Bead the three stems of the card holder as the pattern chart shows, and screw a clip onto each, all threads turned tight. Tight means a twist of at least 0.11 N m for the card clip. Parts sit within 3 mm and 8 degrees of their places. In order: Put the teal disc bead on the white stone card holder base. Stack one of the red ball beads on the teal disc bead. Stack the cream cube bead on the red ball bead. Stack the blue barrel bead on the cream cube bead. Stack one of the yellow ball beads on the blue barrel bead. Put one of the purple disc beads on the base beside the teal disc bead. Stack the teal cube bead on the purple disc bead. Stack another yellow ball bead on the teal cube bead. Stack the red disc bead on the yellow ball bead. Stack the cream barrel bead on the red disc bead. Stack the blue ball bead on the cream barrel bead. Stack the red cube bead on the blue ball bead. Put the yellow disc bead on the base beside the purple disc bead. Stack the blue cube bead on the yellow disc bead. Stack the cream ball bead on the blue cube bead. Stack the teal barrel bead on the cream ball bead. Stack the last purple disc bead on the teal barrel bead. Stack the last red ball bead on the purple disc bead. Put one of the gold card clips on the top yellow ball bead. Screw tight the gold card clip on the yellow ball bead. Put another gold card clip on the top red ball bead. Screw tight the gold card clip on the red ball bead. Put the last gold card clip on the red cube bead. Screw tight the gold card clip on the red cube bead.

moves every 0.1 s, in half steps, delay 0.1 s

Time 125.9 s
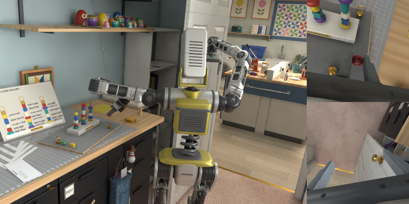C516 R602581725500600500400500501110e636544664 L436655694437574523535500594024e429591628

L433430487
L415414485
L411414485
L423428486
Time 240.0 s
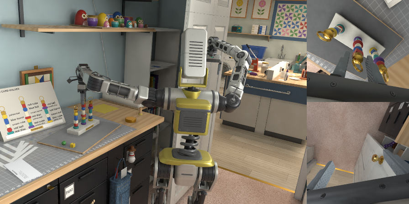C516 R602581725500600500400500501110e636544664 L400631673500600500499500600037e432582609

L526434487
L552432474
L577448461
L588470455
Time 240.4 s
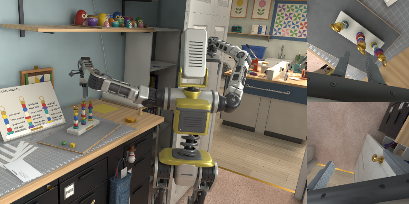C516 R602581725500600500400500501110e636545664 L405619671500600500499500600037e433578605

L578486460
L556490471
L530496484
hold
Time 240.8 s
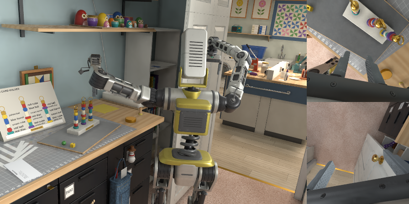C516 R603581725500600500400500501110e636545664 L421614662499600500499500600037e438574594

hold
hold
hold
hold
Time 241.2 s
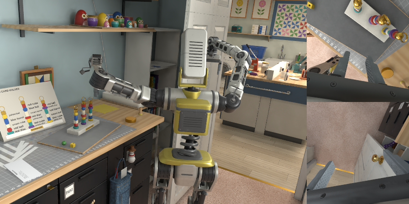C516 R602581725500600500400500501110e636545664 L422614662500600500499500600037e439574593

hold
hold
hold
hold
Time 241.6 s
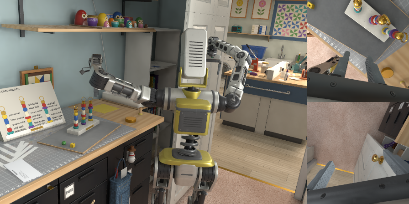C516 R602581725500600500400500501110e636545664 L422614662500600500499500600037e439574593

hold
hold
hold
hold
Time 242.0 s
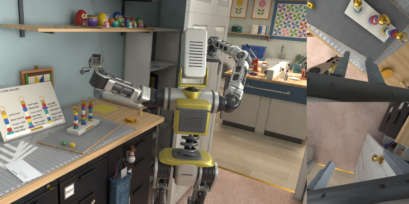C516 R602581725500600500400500501110e636545664 L422614662500600500499500600037e439574593

done
